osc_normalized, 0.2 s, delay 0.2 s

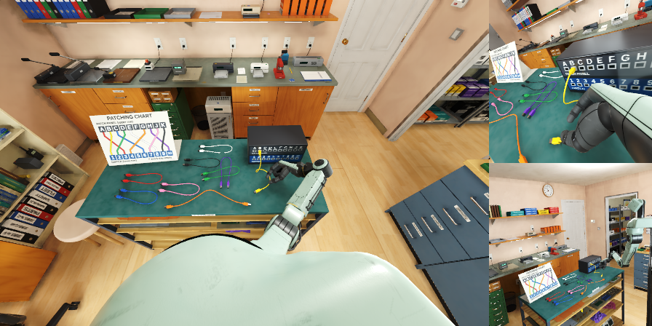R 426 -395 945, 11 78 -62, 93 -30 -21, 9, tips 19 37 149, 21 76 150, 8 53 89, -13 49 79. Base. Head -31 52. Camera 95 -39 1676, 53 -32 -79, -51 -86 0

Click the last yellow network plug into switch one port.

[-0.009, 0.015, -0.035, -0.123, -0.086, 0.132, 0.85, 0.000, 0.000, 0.000, 0.000, 0.000, 0.000, 0.000, 0.000, 0.000, 0.000, 0.000, 0.000, 0.000, 0.000, 0.000, 0.000, 0.000]
